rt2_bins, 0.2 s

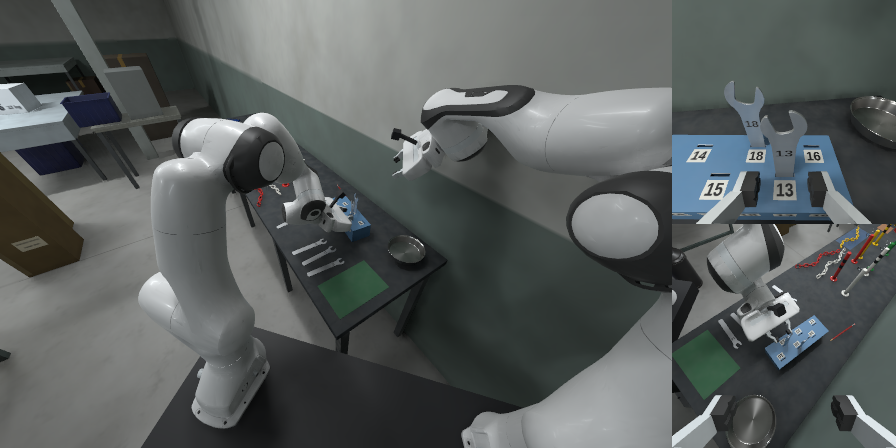R 644 9 365, 3 69 -72, 99 6 11, 80. L 655 177 112, 62 -71 -34, -75 -66 0, 40. Camera -84 22 741, 71 20 -68, 27 -96 0

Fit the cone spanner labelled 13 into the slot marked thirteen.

0 128 128 128 128 128 128 0 112 146 144 137 136 128 119
